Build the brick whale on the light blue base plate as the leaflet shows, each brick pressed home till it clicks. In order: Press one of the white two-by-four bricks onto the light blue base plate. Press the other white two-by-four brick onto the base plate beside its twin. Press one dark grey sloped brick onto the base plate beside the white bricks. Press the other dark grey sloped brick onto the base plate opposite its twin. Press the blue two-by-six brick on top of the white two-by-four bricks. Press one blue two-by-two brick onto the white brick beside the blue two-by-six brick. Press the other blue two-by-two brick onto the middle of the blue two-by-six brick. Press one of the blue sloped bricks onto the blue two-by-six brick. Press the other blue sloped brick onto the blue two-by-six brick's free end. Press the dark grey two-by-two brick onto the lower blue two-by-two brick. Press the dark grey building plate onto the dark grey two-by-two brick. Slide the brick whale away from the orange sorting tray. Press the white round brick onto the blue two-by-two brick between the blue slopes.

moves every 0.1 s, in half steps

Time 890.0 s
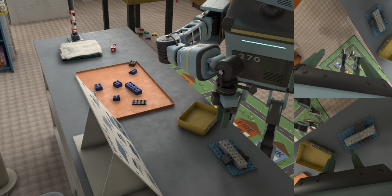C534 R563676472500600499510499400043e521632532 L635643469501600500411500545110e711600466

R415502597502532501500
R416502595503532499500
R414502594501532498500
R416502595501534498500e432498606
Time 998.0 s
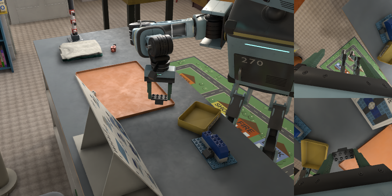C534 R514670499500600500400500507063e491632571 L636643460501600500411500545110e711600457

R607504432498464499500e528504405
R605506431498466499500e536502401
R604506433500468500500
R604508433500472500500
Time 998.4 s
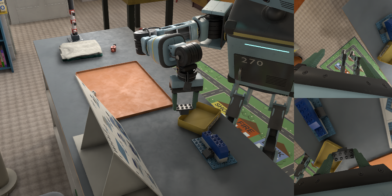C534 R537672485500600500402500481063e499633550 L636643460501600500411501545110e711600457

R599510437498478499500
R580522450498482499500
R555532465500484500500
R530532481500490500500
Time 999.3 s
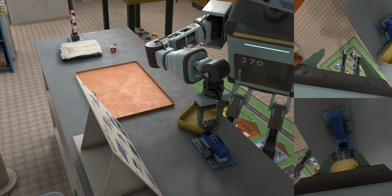C534 R555680473500600500406500466063e510637534 L636643460501600500411500545110e711600457

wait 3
R496506499500498500500
R493510500
R493510500
R497506501
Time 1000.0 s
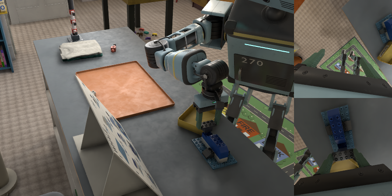C534 R554681473500600500406500465063e510638535 L636643460501600500411500545110e711600457

R500506500
R500508500e499496502
R498514499
R498520499
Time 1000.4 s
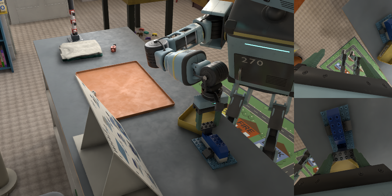C534 R554683473500600500406500465063e510638535 L636643460501600500411500545110e711600457

R500526500
R499528502
R499530502
R499528502
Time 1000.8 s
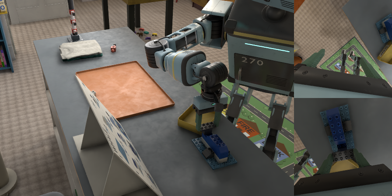C534 R554683473500600499406500465063e509638535 L636643460500600500411500545110e711600457

R499518502
R499506502
R499504502
hold
hold
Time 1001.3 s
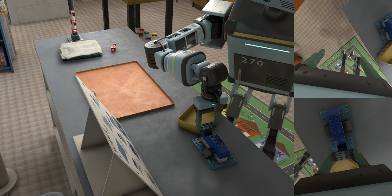C534 R554683473500600500406500465063e509638535 L636643460501600500411500545110e711600457

R500504500500500500513
hold
hold
hold
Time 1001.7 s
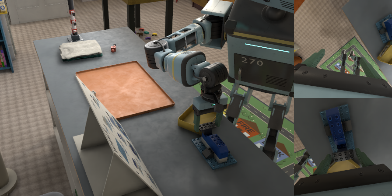C534 R554684473500600500406500465076e509639536 L636643460501600500411500545110e711600457

R502500497
R505500489
R510502475
R513504463
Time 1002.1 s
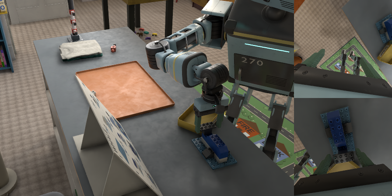C534 R555684470500600500406500465076e511639533 L636643460501600500411500545110e711600457

R513514463
R509526472
R506536485
R502540494
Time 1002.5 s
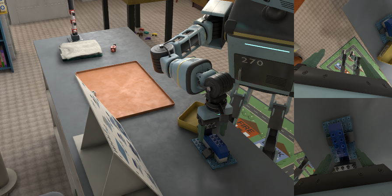C534 R557689464500600500406500465076e516641529 L636643460501600500411500545110e711600457

R500538500
R500530500
R500518500
R500508500
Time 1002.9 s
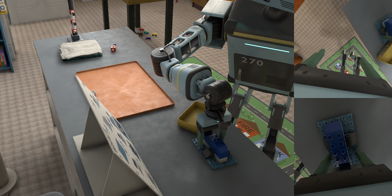C534 R557695464500600500406500465076e516644530 L636643460501600500411500545110e711600457

hold
hold
R500500500500500500460
R500500500500500500460
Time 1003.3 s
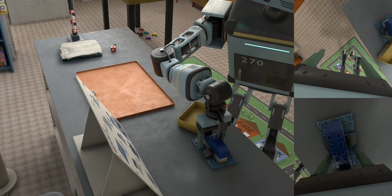C534 R557695464500600500406500465067e516644530 L636643460501600500411500545110e711600457

R500500500500500500460
R500500500500500500460
R500500500500500500461
hold
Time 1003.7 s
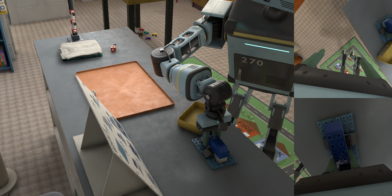C534 R557695464500600500406500465031e516644530 L636643460501600500411500545110e711600457

R501500498
R508498496
R518498491
R526498486e518492481
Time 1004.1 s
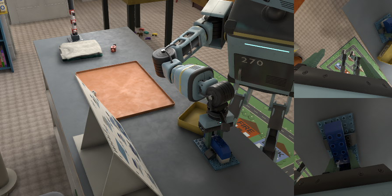C534 R560695463500600500406500465031e517644528 L636643460501600500411500545110e711600457

R530498484
R533498484
R533500484
R533500484
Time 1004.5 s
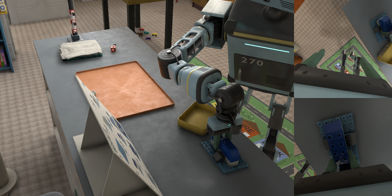C534 R567695459500600500406500465031e522643524 L636643460501600500411500545110e711600457

R532500485
R526500486
R522500489
hold
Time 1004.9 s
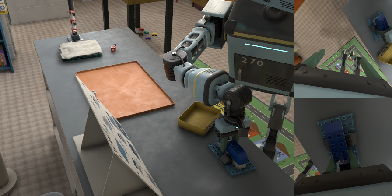C534 R572695457500600500406500465031e527644520 L636643460501600500411500545110e711600457

R504500498
hold
hold
R500500500500500500519
hold
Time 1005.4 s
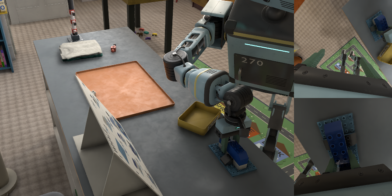C534 R572695457500600500406500465031e528644520 L636643460501600500411500545110e711600457

hold
hold
R500498500
R500486500
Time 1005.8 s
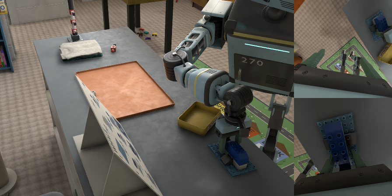C534 R572695457500600500406500465050e528644520 L636643460501600500411500545110e711600457

R500470500
R500446500
R496422502500502500495e495456497
R484408513500506500500e482450505
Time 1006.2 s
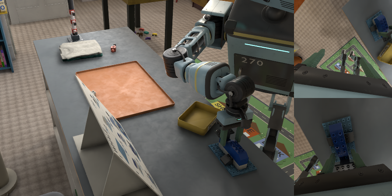C534 R572684457500600500406500465045e527638519 L636643460501600500411500545110e711600457

R466410525500512500500e470454516
R437434542502516501500e448462537
R413458557500518500500e428466560
R401484568501522498500e417480579
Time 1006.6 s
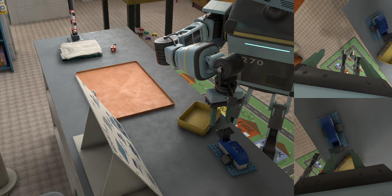C534 R560670465500600499403499476045e516629528 L636643460501600500411500545110e711600457

R397494570501524498500e423494585
R396500572502524501500e431504586
R396500572502524501500e437504595
R397500570500526500500e446502597
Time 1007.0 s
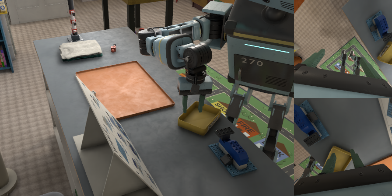C534 R537669480500600500400500494045e501629547 L636643460501600500411500545110e711600457

R397500570500528500500e454500599
R397504570503530499500
R397500570501530498500
R397500570500530500500
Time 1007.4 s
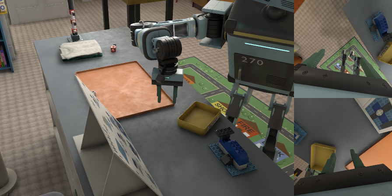C534 R515669495501600500401501515045e492630568 L636643460501600500411500545110e711600457

R397500570502532501500
R397500570502532501500
R395500569500530500500
R396500572500530500500e498490578
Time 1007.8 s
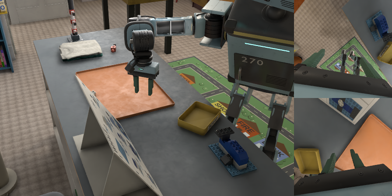C534 R493669510500600500407501537045e490630586 L636643460501600500411500545110e711600457

R396500572500530500500
R397498570500530500500
R395500569502528501500
R395502569502526501500
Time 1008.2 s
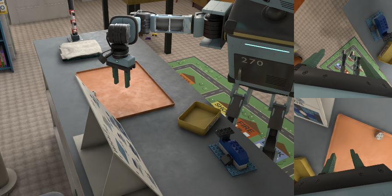C534 R470669526501600500418501557045e490629599 L636643460500600500411500545110e711600457

R397502570499526502500
R397502570499524502500
R398508568500522500500
R409530559502522501500
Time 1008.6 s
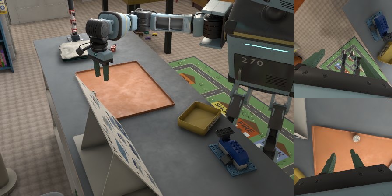C534 R448670541501600500429501571045e491629603 L636643460501600500411500545110e711600457

R425552550502520501500
R451566532502516501500
R475566515499510502500
R491552503499504502500
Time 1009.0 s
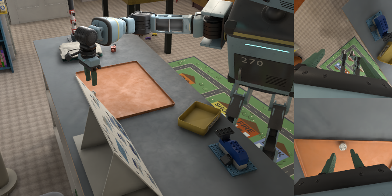C534 R437682548501600500438500579045e491631603 L636643460501600500411500545110e711600457

R497534501
R501518498
hold
hold
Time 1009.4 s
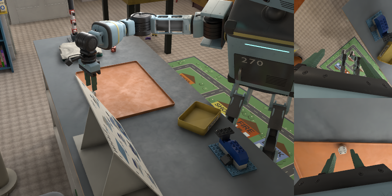C534 R436687549500600500438500579045e491632603 L636643460501600500411500545110e711600457

hold
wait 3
R500508500
R501518498500502500500
R501528498
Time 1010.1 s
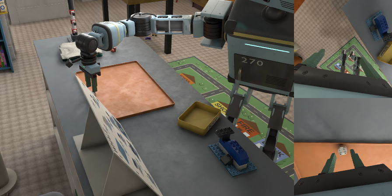C534 R437690548500600500439500579045e491633603 L636643460501600500411500545110e711600457

R502532497
R501530498
R500522500
R500514500
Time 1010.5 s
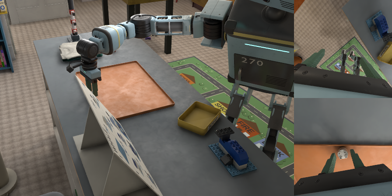C534 R437695548500600500439500579045e491634603 L636643460501600500411500545110e711600457

R500508500
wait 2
R500500500500500500460
R500500500500500500460
R500500500500500500460
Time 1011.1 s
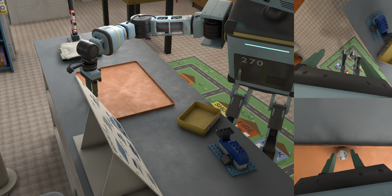C534 R437696548500600500439500579045e491635603 L636643460501600500411500545110e711600457

hold
R501500498500500500463
hold
R500500500
